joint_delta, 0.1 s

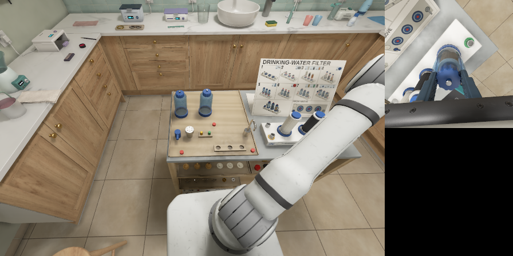R joints 58 47 61 0 72 168, 418 -579 194, 0 0 -100, -73 -69 0, 41. Torso joints 499. Base. Camera -2 143 703, 60 -6 -80, -10 -100 0

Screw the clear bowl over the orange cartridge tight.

R500500500500500500512 B500500500
